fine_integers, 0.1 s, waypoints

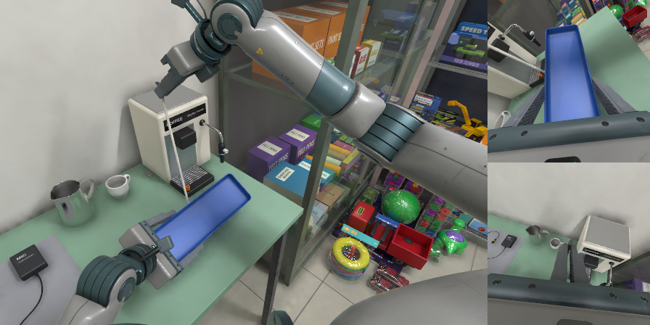R 666 317 377, 42 60 -68, 82 -57 0, 6. L 520 287 65, 78 -35 -52, -60 -64 -48, 99. Camera 62 185 648, 78 -7 -62, -6 -100 3
66593,31690,37663,-22863,-11968,-10010,615,51991,28669,6461,-23295,12922,-15007,9945

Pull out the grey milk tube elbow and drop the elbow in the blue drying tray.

66833,32459,39388,-22823,-11945,-10077,3,51896,28688,6595,-21740,13349,-14569,8942
